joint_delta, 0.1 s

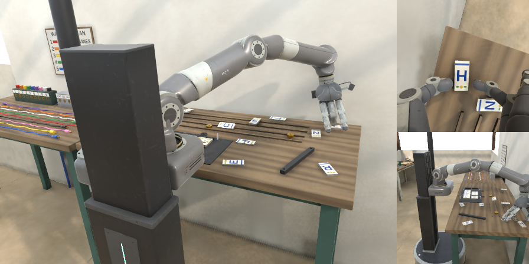R joints 22 68 -17 40 -19 81 114, 728 -411 888, -2 -22 -98, -97 -23 7, 40, tips 0 -33 158, 30 125 157, 0 30 160, -30 124 157. Torso joints 731. Base. Camera -602 -505 1382, 80 46 -38, 47 -88 -6

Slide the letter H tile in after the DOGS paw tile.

R501508501493501498501499t500500500i500500500m500500500r500500500 B500500500
